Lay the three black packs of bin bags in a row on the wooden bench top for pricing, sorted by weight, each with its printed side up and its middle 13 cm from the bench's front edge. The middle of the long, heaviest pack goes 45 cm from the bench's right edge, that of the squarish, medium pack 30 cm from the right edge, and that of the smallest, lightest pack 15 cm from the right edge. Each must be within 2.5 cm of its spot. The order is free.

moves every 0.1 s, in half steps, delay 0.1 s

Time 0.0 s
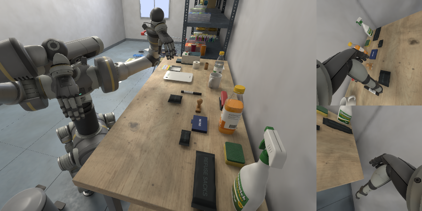C534 R433579360500600500550500413080t513490603i518589604m503590605r489590602l476588586e356548336 L509563461500600500450500587081t513510603i518411604m503410605r489410602l476412586e491588517

hold
L504512498499496502500
L510532498499488502500
L518554497497478503500
L528574495496468505500
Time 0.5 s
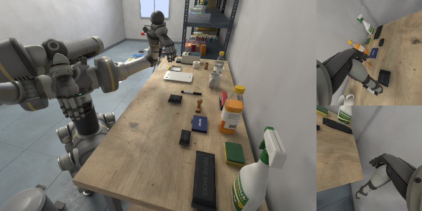C534 R433579360500600500550500413080t513490603i518589604m503590605r489590602l476588586e356548336 L510568460499600499445500583081t513510603i518411604m503410605r489410602l476412586e489589519

L531586494495464506500
L531590494495464506500
L532590493493464505500
L530590491493464505500
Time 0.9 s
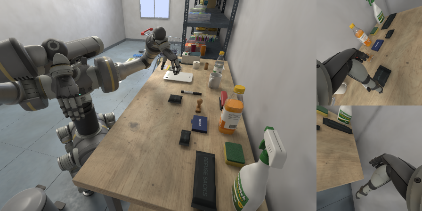C534 R433579360500600500550500413080t513490603i518589604m503590605r489590602l476588586e356548336 L517587459495600495425500566081t513510603i518411604m503410605r489410602l476412586e477596527

L529590493493466505500e459516521
L531588494493464502500e462512518
L529586496493464502500e471512513
L526582493493468502500e481512507
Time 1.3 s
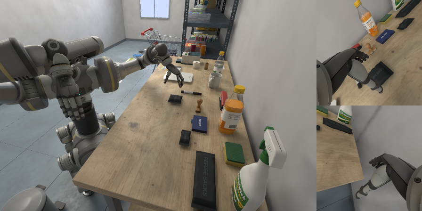C534 R433579360500600500550500413080t513490603i518589604m503590605r489590602l476588586e356548336 L524606457494599488410500543081t513510603i518411604m503410605r489410602l476412586e469600531

L522566495494474501500
L515546497496480502500
L508526496
L503510500500496500500
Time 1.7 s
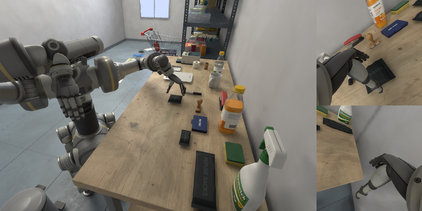C534 R433579360500600500550500413080t513490603i518589604m503590605r489590602l476588586e356548336 L528619456495598483404500526081t513510603i518411604m503410605r489410602l476412586e466602532

hold
hold
L500504500
L500524500500502500500
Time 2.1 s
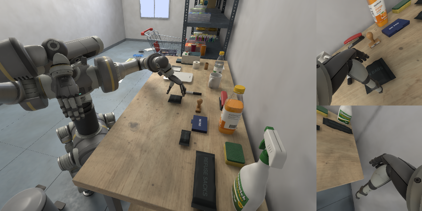C534 R433579360500600500550500413080t513490603i518589604m503590605r489590602l476588586e356548336 L528620456496598483403500525081t513510603i518411604m503410605r489410602l476412586e466602532

L498544499t500499501i500502501m500502500r500502500l500501501
L498542499i500501500m500501500r500504500l500503501
L501528498t500491502i500504501m500502500
L500514500t500498501i500502501m500503500l500501501
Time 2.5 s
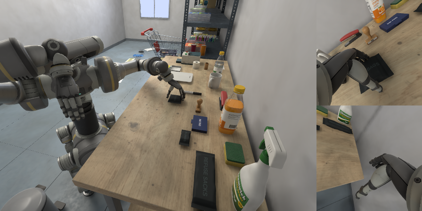C534 R433579360500600500550500413080t513490603i518589604m503590605r489590602l476588586e356548336 L528628456495599483403500526081t513509604i518413605m503412605r490413602l477414587e464604533

Ll500501501
hold
Lt500498500i500502500m500501500r500502500l500499499
Lt500494500i500505500m500505500r500505500l500501500
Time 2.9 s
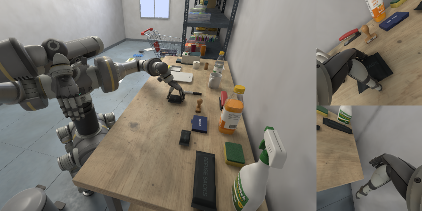C534 R433579360500600500550500413080t513490603i518589604m503590605r489590602l476588586e356548336 L528629456495598483403500526080t513507604i518414605m503414605r490414602l477416588e463604533

Lt500491500i500508500m500508500r500508500l500503501
Lt500490500i500510500m500510500r500510500l500506503
Lt500489500i500511500m500511500r500511500l500508504
Lt500498500i500501500m500501500r500506500l500507503
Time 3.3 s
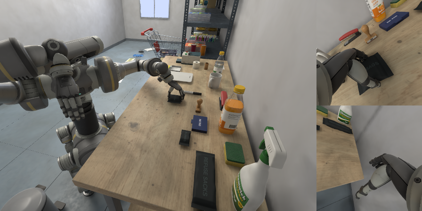C534 R433579360500600500550500413080t513490603i518589604m503590605r489590602l476588586e356548336 L528629456495598483403500526062t513498605i518423605m503423605r490423602l477419589e463604533

Lt500486500i500506500m500503500r500505500l500508502
Lt501474497i500512499m500506499r500504500l500506501
L500496500t502466494i500517499m500510499
L500478500t502470493i500517498m500510499r500505500l500503500
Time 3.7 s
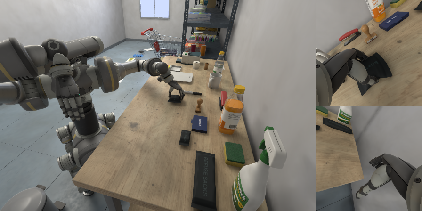C534 R433579360500600500550500413080t513490603i518589604m503590605r489590602l476588586e356548336 L528629456495598483403500526043t513485604i517431605m503429605r490428602l477428592e463604533

L500458497t501481494i500514498m500510499r500507500l500506500
L492438488t500494499i500509499m500509500r500509500l500509500e524482494
L484428479t499501501i500505500r500511500l500511500e532478490
L486452483t499504502i500502500r500510500l500510500
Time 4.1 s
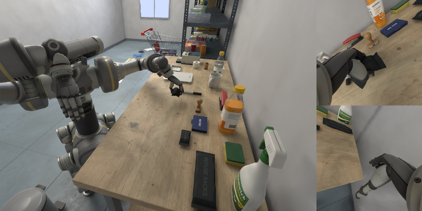C534 R433579360500600500550500413080t513490603i518589604m503590605r489590602l476588586e356548336 L527618454496598483403500526014t514468601i517442604m504440604r490436602l476435592e466602532

Lt499503501i500502500m500502500r500508500l501508500
Lt499502501i500501500
Lt499502501
Li500501500
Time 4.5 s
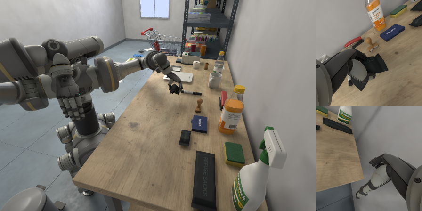C534 R433579360500600500550500413080t513490603i518589604m503590605r489590602l476588586e356548336 L525614452495598483403500526021t513476604i517442605m504442604r490445602l477444592e469600531

Lt499500500i500501500l500501500
Lt500499500m500500501
L495498496500504500500t500499500i500501500
L487498484500512500500r500502500
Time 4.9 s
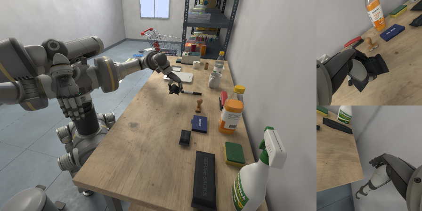C534 R433579360500600500550500413080t513490603i518589604m503590605r489590602l476588586e356548336 L525615452495598483404500526025t513479604i517441605m504442605r490445602l477444592e469601531

L477500471500520500500i500501500
L468500458500528500500l500501500
L461500450500534500500
L457500446500538500500
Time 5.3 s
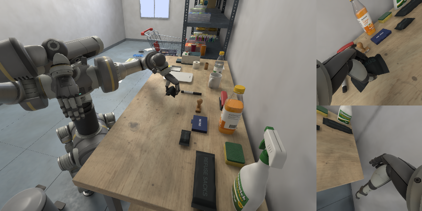C534 R433579360500600500550500413080t513490603i518589604m503590605r489590602l476588586e356548336 L520614445493599484410500543026t513480605i517441605m504442605r489446603l477444592e471601530

L458500447500538500500
L458500447499538502500
L458500447499536502500
L458498447500536500500e536484475
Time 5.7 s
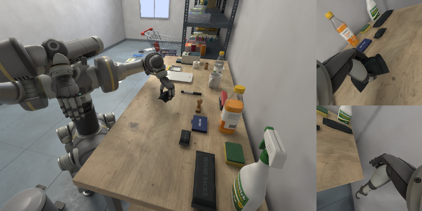C534 R433579360500600500550500413080t513490603i518589604m503590605r489590602l476588586e356548336 L510615433488598487426500567026t513480605i517441605m504442605r489446603l477444592e477601527

L459498446500536500500
L459500446500536500500
L458500447500538500500
L457500449499538502500
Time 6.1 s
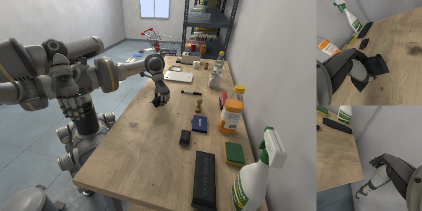C534 R433579360500600500550500413080t513490603i518589604m503590605r489590602l476588586e356548336 L501614422486599491447500585026t513480605i517441605m504442605r489446603l477444592e486598521

L458500447499536502500
L459500446500536500500
L459500446498536499500
L458500447500536500500
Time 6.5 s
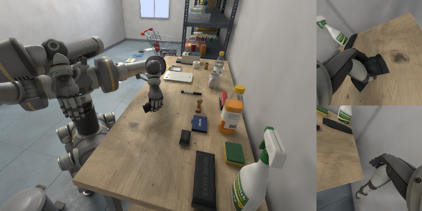C534 R433579360500600500550500413080t513490603i518589604m503590605r489590602l476588586e356548336 L492614410483599496473500596026t513480605i517441605m504442605r489446603l477444592e496594511

L455502447500536500500
L458508447499538502500
L460514448499538502500
L463524451500536500500
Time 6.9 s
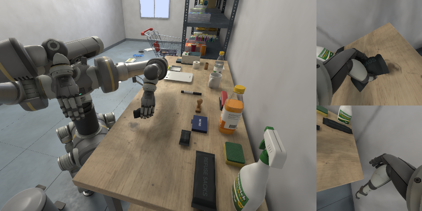C534 R433579360500600500550500413080t513490603i518589604m503590605r489590602l476588586e356548336 L482616398483598500501500600026t513480605i517441605m504442605r489446603l477444592e505590498

L468534460500532500500
L476544472500526500500
L487546484500518500500
L495538493500510500500
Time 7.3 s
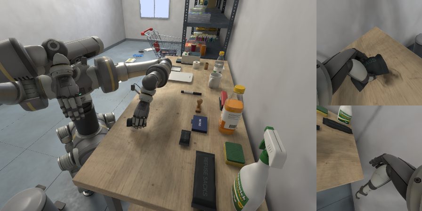C534 R433579360500600500550500413080t513490603i518589604m503590605r489590602l476588586e356548336 L476624391483598505524499597026t513480605i517441605m504442605r489446603l477444592e511587487

L498528499t499500500i500500501m500498500r500499500l500499500
Lt499510502i500490502m500488502r500488502l499491500
Lt499524500i500480501m500475501r500475501l499477498
Lt500527498i500474498m500476501r500469499l500474496
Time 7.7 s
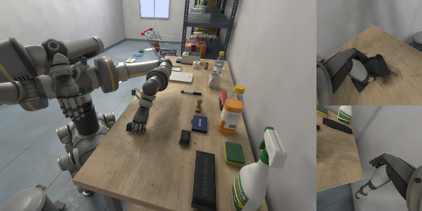C534 R433579360500600500550500413080t513490603i518589604m503590605r489590602l476588586e356548336 L476629390483598505526500597039t512487606i517434607m503436607r489439604l476439592e512587485

Lt500523496i500478496m500479498r501475497l500477493
Lt501512497i500489497m500489498r500485497l501488495
Lt500504499r500495499
hold
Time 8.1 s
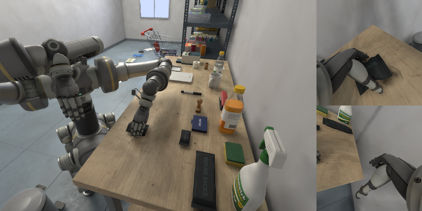C534 R433579360500600500550500413080t513490603i518589604m503590605r489590602l476588586e356548336 L476629390483598505526500597081t513512603i518411604m503411606r490410602l476413586e512587485

hold
Lt500499500
hold
hold
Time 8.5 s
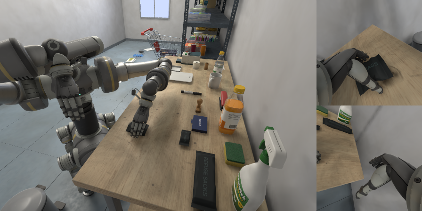C534 R433579360500600500550500413080t513490603i518589604m503590605r489590602l476588586e356548336 L476629390483598505526500597081t512511603i518411604m503410605r490410602l476412586e512587485

hold
hold
hold
hold
hold
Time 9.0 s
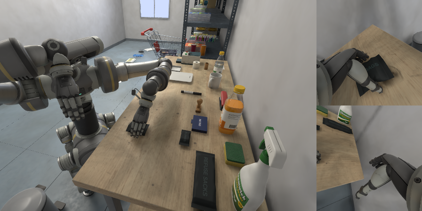C534 R433579360500600500550500413080t513490603i518589604m503590605r489590602l476588586e356548336 L476629390483598505526500597081t512511603i518411604m503410605r490410602l476412586e512587485

hold
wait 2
Re504508495
Re512522489
Re517530486
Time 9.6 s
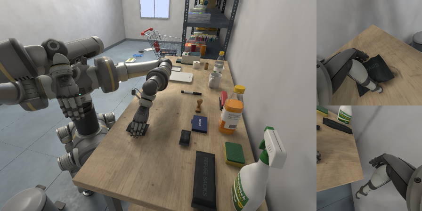C534 R433579360500600500550500413080t513490603i518589604m503590605r489590602l476588586e356549335 L476629390483598505526500597081t512511603i518411604m503410605r490410602l476412586e512587485

R494500498e510528488 L500492500
R481500489 L500470500
R461500478 L504450498498494499500t500492502i500507502m500503500r500503500l500502501
R438500465 L517448496500480500500t500489502i500509502m500506500r500506500l500504502
